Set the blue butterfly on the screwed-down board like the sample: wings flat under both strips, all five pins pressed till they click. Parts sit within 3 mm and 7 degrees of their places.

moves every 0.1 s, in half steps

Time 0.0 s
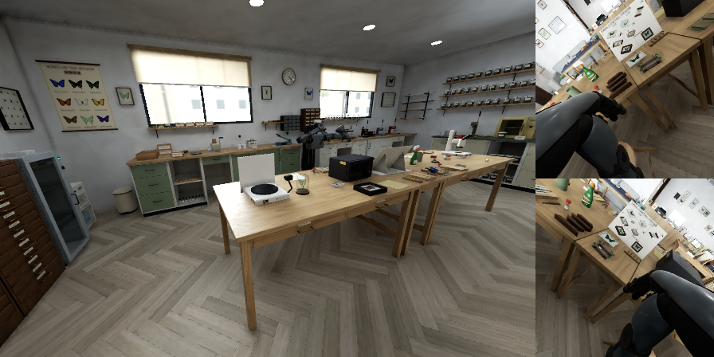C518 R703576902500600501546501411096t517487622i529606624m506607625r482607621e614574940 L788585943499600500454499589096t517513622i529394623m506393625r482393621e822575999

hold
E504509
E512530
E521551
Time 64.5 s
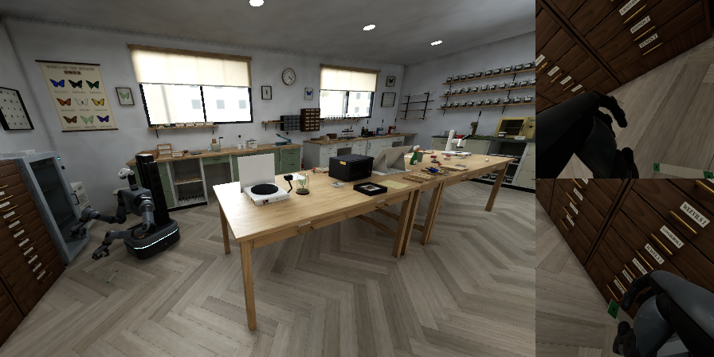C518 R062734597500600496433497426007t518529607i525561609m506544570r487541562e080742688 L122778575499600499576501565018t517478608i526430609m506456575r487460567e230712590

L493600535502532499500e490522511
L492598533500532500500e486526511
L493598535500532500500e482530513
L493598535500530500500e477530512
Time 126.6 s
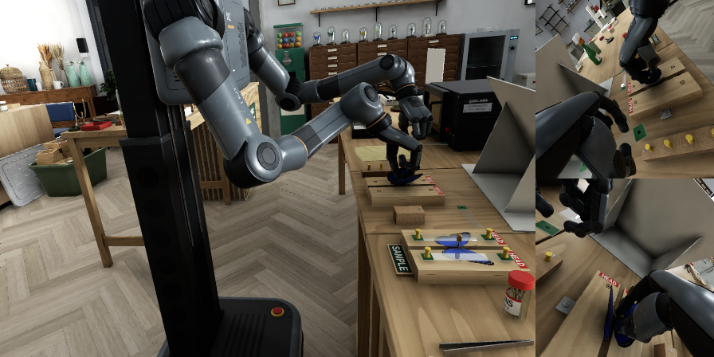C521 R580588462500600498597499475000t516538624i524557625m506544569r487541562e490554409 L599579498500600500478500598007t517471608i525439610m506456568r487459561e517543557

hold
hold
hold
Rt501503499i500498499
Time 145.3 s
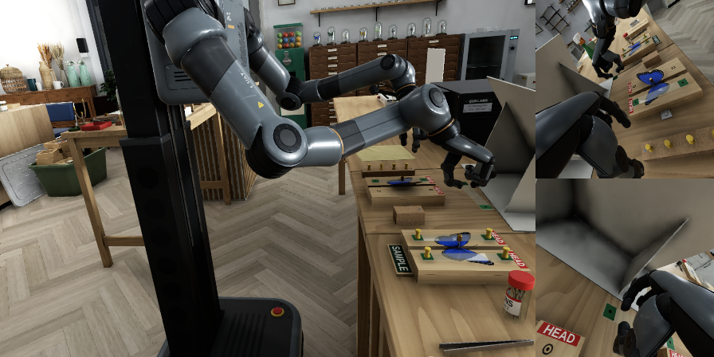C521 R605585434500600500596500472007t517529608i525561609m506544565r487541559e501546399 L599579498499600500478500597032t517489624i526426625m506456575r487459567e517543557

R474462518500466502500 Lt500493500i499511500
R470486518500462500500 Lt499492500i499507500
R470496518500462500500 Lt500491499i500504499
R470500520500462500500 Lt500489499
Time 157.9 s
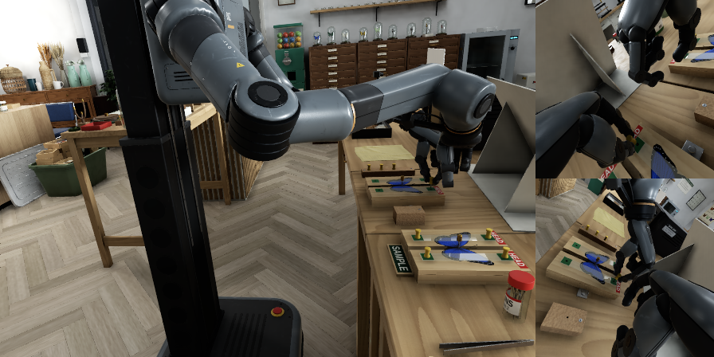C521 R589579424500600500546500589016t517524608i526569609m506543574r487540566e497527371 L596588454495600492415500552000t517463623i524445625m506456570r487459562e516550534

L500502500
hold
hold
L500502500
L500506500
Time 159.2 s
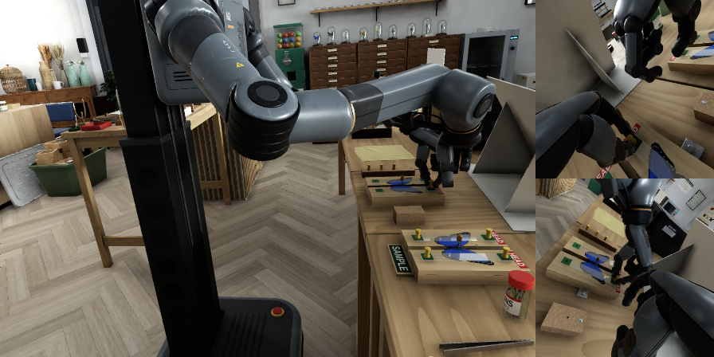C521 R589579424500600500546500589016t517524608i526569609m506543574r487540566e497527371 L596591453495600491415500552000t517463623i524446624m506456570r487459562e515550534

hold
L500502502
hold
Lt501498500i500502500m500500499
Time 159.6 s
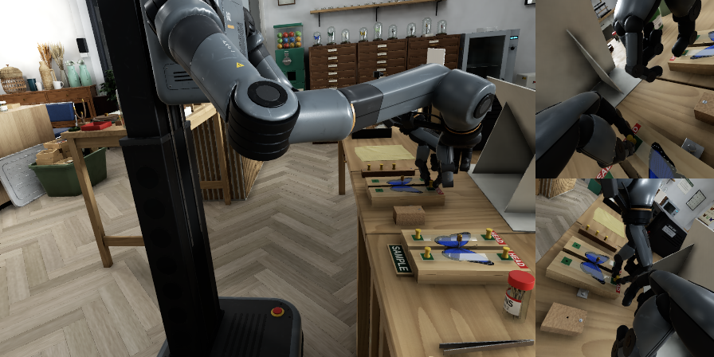C521 R589579424500600500546500589016t517524608i526569609m506543574r487540566e497527371 L596591454495600491415500552000t517463623i524446624m506456570r487459562e515550534

L500502502t500499500i500501500m500500499
Lt500501500i500499500m500500501
Lm500500501
Lt500502500i500498500
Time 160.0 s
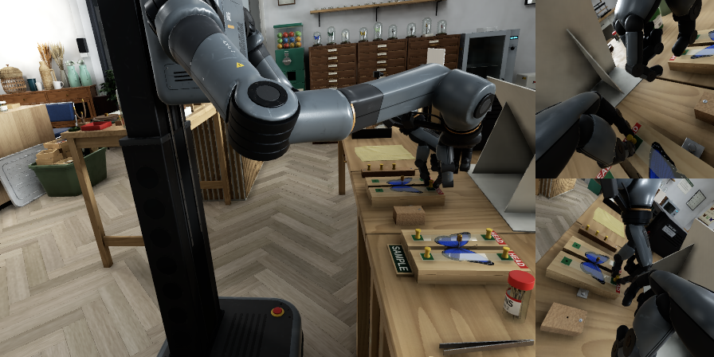C521 R589579424500600500546500589016t517524608i526569609m506543574r487540566e497527371 L596591454495600492415500552000t516464623i524445625m506456570r487459562e515550534

Lt500503500i500497500
Lt500506500i500493500m500500501r500500501
Lm500500503r500500503
Lm500500504r500500504
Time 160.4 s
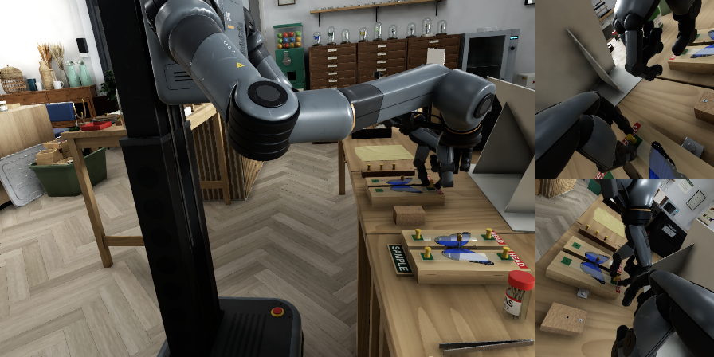C521 R589579424500600500546500589016t517524608i526569609m506543574r487540566e497527371 L596591454495600492415500552006t516470623i525438625m506456572r487460564e515550534

Li500498500
L500496500m500500502r500500502
L500488500
L500478500
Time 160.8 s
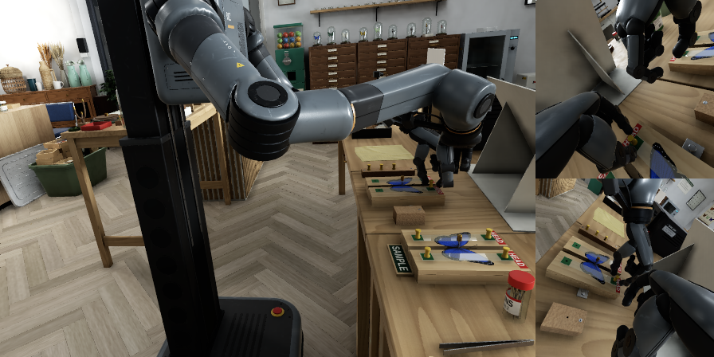C521 R589579424500600500546500589016t517524608i526569609m506543574r487540566e497527371 L596589454495600491415500552007t516470623i525437625m506456574r487460566e515550534

L500472500
L496468503
L487478510
L480492515
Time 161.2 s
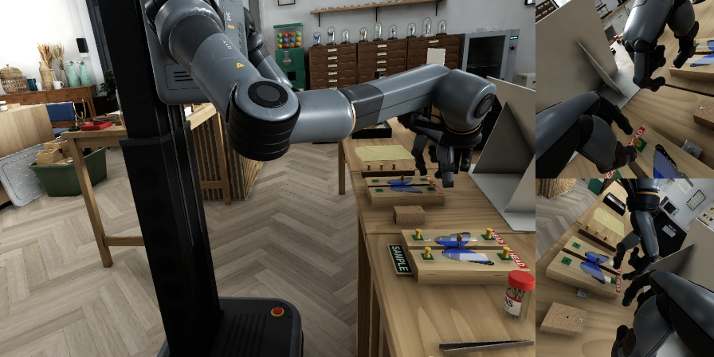C521 R589579424500600500546500589016t517524608i526569609m506543574r487540566e497527371 L594584455495600492415500552007t516470623i525437625m506456574r487460566e515550535

L482502515
L487504510
L492504503
hold
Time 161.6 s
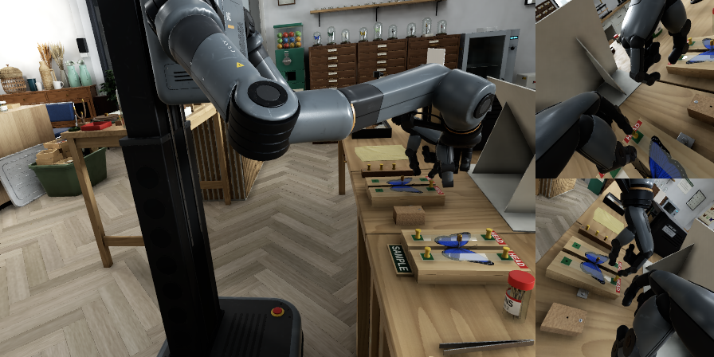C521 R589579424500600500546500589016t517524608i526569609m506543574r487540566e497527371 L592585457495600492415500552007t516470623i525437625m506456574r487460566e513551538

hold
hold
L500502500
L500506498
L500508498
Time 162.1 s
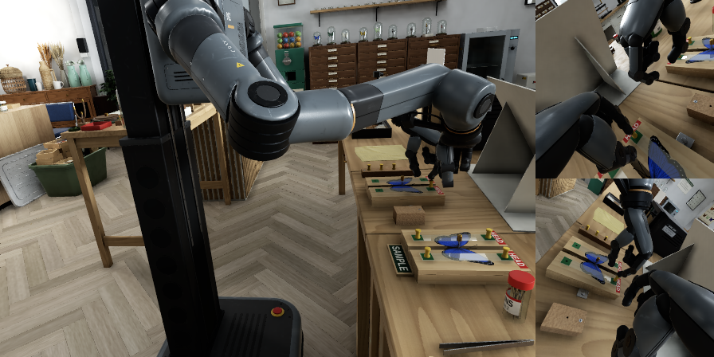C521 R589579424500600500546500589016t517524608i526569609m506543574r487540566e497527371 L592586456495600492415500552007t516470623i525437625m506456574r487460566e513551537

L500508500
L498510502
L498514502
L498518502i500498501
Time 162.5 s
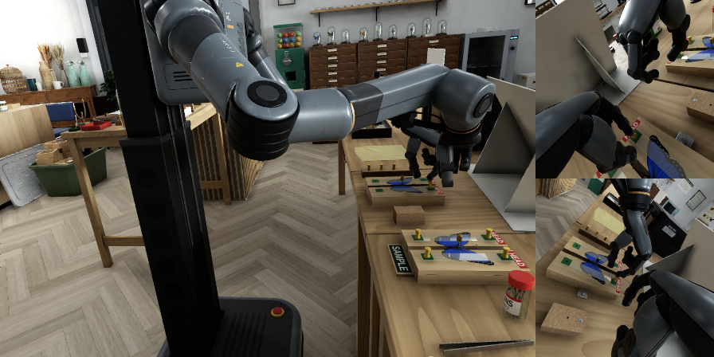C521 R589579424500600500546500589016t517524608i526569609m506543574r487540566e497527371 L592587457495600491414501552006t516470623i525440624m506456574r487460566e512551538

L496520503
L496520501i500494502
L496522501
Li501493502
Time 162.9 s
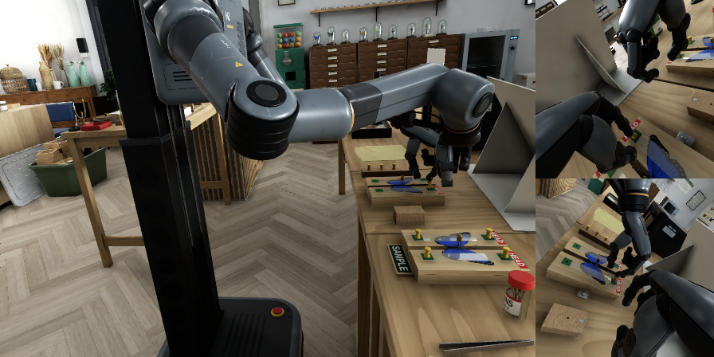C521 R589579424500600500546500589016t517524608i526569609m506543574r487540566e497527371 L592587457496599490414502552005t516470623i525441624m506456574r487460566e512551538

Li501492502
Li501491503
Li501490503
hold
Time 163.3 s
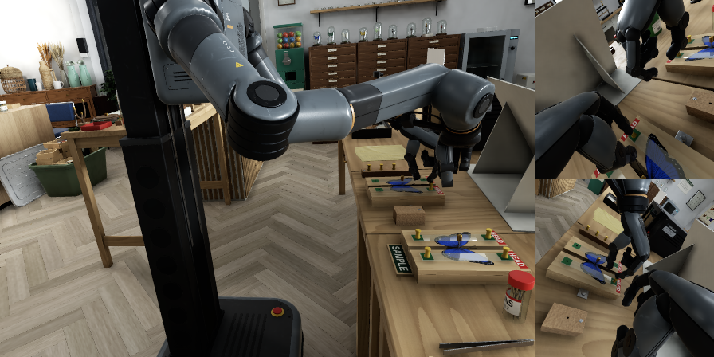C521 R589579424500600500546500589016t517524608i526569609m506543574r487540566e497527371 L592588457496599491414502552007t516470623i525438625m506456574r487460566e512552538

Li501492502
Li501492502
L498514502i501492502
L498500502
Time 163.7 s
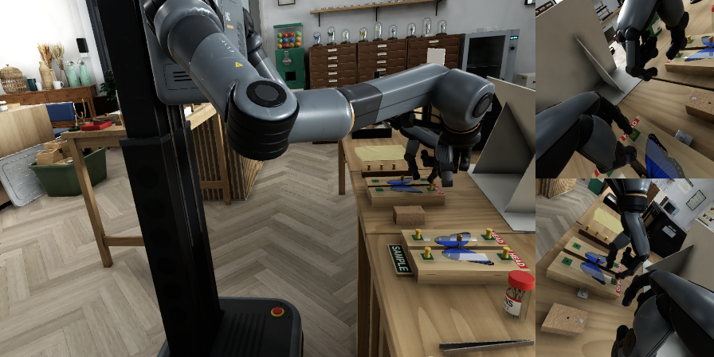C521 R589579424500600500546500589016t517524608i526569609m506543574r487540566e497527371 L591587457496599491415501552008t516470623i525436625m506456574r487460566e512552538

L499486504
L500472514
L496464533502500498500i500503499
L492474564501500496500i499506498
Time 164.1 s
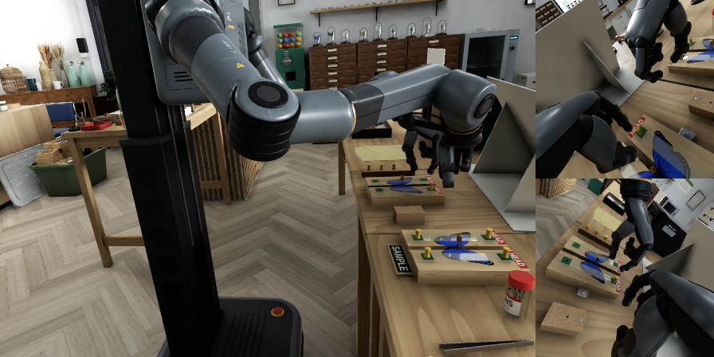C521 R589579424500600500546500589016t517524608i526569609m506543574r487540566e497527371 L591582462496600492415501552010t516470623i525432626m506456575r487460566e511551540

L490490590501500494500
L490500604501500494500i500503499
L490502606501502494500
L490500606503502494500i500501500
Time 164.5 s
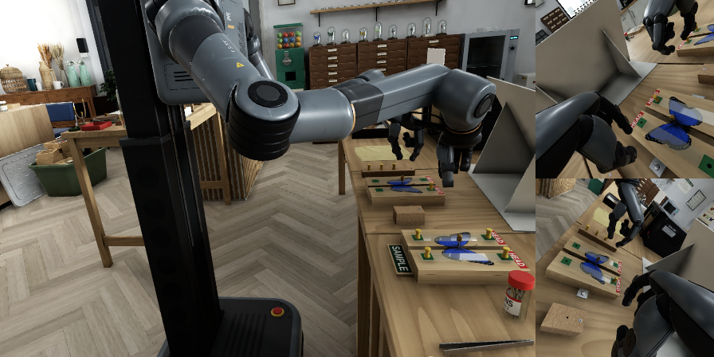C521 R589579424500600500546500589016t517524608i526569609m506543574r487540566e497527371 L589581484501600493415505552008t516471623i525436625m506456575r487460566e502552555

L489502602503500494500
L491512584501500494500
L494526559501500496500
L498532531
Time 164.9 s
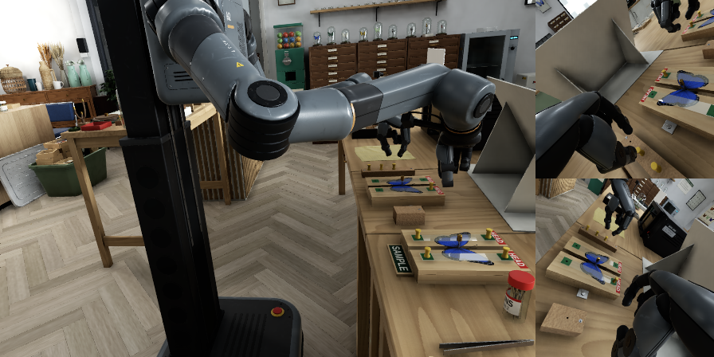C521 R589579424500600500546500589016t517524608i526569609m506543574r487540566e497527371 L587585500505600494415508552008t516470623i525437625m506456575r487460566e493550567

L501532510
L500520500
hold
hold
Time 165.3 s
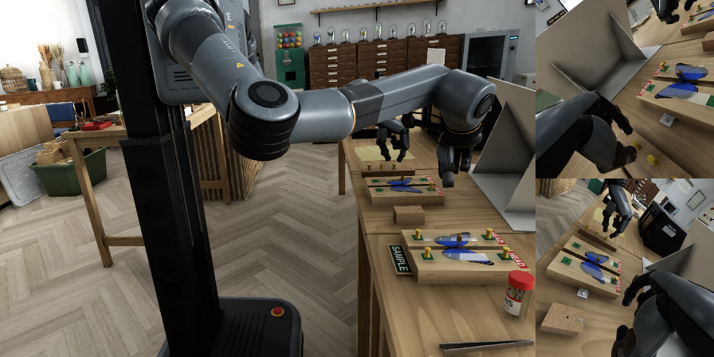C521 R589579424500600500546500589016t517524608i526569609m506543574r487540566e497527371 L587588500505600494415507552008t516470623i525437625m506456575r487460566e492550567

L500500500
hold
L502506498
L502512500
L500516500
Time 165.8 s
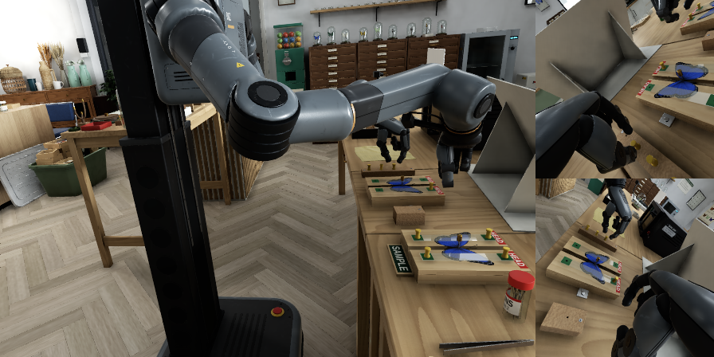C521 R589579424500600500546500589016t517524608i526569609m506543574r487540566e497527371 L588589500505600494415508552008t516470623i525437625m506456575r487460566e492550567

L500518500
L500518500
L500514500
L500508500
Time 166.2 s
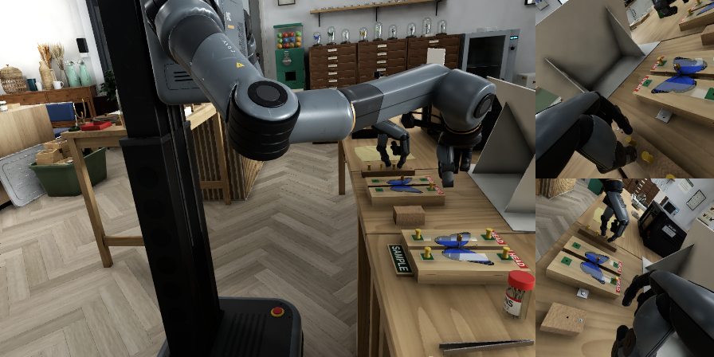C521 R589579424500600500546500589016t517524608i526569609m506543574r487540566e497527371 L588593500505600494415507552008t516470623i525437625m506456575r487460566e491550566

hold
L500500500
hold
Lt501498500i500502500
Lt501496500i500504500
Lt500496500
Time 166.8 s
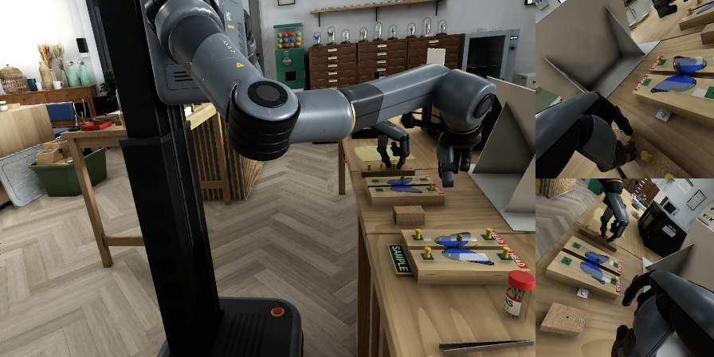C521 R589579424500600500546500589016t517524608i526569609m506543574r487540566e497527371 L588594500505600494415507552004t517468623i525439625m506456575r487460566e491551566

Lt500497500i500504500
Lt500497500i500504500
Lt500497500i500504500
Lt500497500i500505500
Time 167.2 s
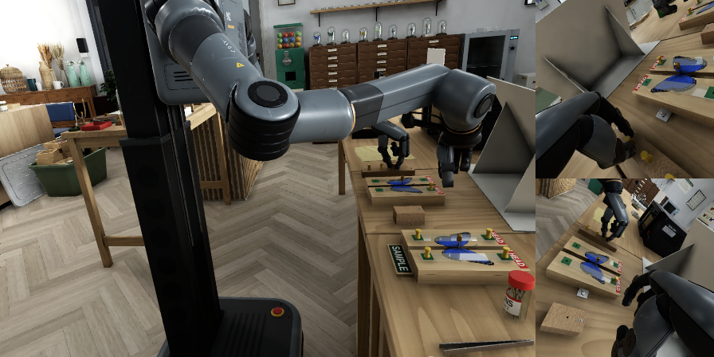C521 R589579424500600500546500589016t517524608i526569609m506543574r487540566e497527371 L588594500505600494415507552000t517465623i524444625m506456575r487460566e491551566

Lt500499500i500501500
Lt501497499i500503498m500500498r500500498
Lm500500497r500500497
Lt501496499i500505499m500500497r500500497
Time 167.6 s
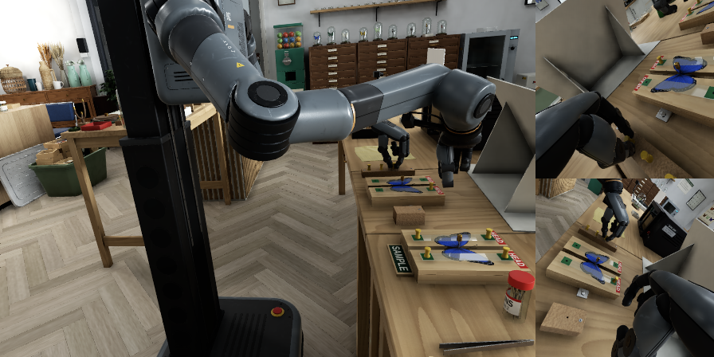C521 R589579424500600500546500589016t517524608i526569609m506543574r487540566e497527371 L588594500505600494415507552000t517464623i524444624m506456572r487460564e491551566

Lt500496499m500500497r500500497
hold
L500498500m500500498
L500490500r500499499
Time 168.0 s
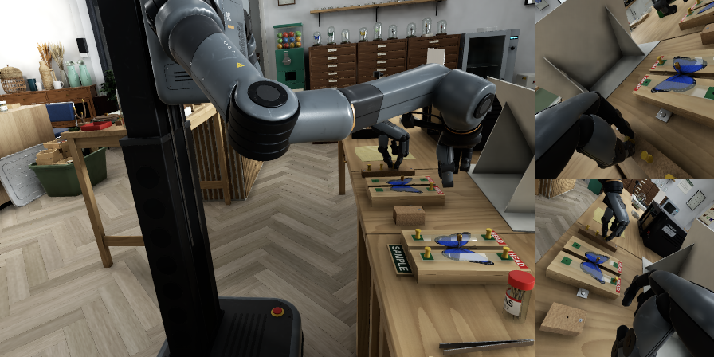C521 R589579424500600500546500589016t517524608i526569609m506543574r487540566e497527371 L588593500505600494415507552000t516464623i524445625m506456569r487459562e491551566

L500480500
L500470500
L500462498
L504462483
